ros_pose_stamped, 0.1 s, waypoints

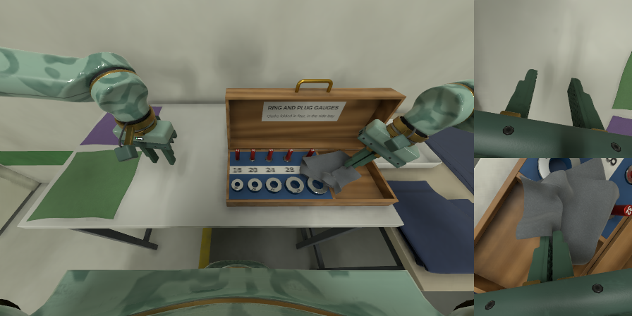R 398 -327 101, -1 33 -95, 64 73 25, 3. L 397 201 128, 0 1 -100, 12 99 1, 38. Base. Head 0 54. Camera 149 0 479, 58 0 -81, 0 -100 0
right_pose: {position: {x: 0.3976, y: -0.3269, z: 0.1009}, orientation: {x: -0.333, y: -0.928, z: -0.154, w: 0.061}}
right_gripper: {position: 0.0025}
left_pose: {position: {x: 0.3966, y: 0.2012, z: 0.1283}, orientation: {x: -0.061, y: -0.998, z: -0.003, w: 0.002}}
left_gripper: {position: 0.0385}
base: {forward: 0.0000, left: 0.0000, turn_left: 0.000}
head: {pan: 0.001, tilt: 0.949}

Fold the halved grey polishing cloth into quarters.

right_pose: {position: {x: 0.4001, y: -0.3430, z: 0.0864}, orientation: {x: -0.332, y: -0.921, z: -0.191, w: 0.074}}
right_gripper: {position: 0.0049}
left_pose: {position: {x: 0.3967, y: 0.2014, z: 0.1282}, orientation: {x: -0.061, y: -0.998, z: -0.005, w: 0.004}}
base: {forward: 0.0001, left: -0.0005, turn_left: 0.000}
head: {pan: 0.018, tilt: 0.948}
